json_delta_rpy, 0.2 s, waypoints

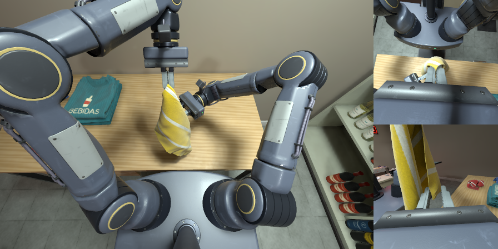R 357 58 1089, -59 81 -2, 81 59 0, 24. L 337 50 1250, -56 -1 -83, -1 100 -1, 2. Base. Head 0 60. Camera 40 0 1591, 49 0 -87, 0 -100 0

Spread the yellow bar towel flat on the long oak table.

{"right": {"position": {"x": -4.3, "y": -2.8, "z": -0.1}, "grip": 0.00}, "left": {"position": {"x": 0.0, "y": 0.4, "z": 0.1}, "rotation": {"roll": 0.3, "pitch": 0.3, "yaw": 0.3}, "grip": 0.00}, "base": {"forward": 0.0, "left": 0.1, "turn_left": 0.0}, "head": {"pan": 0.1, "tilt": 0.0}}
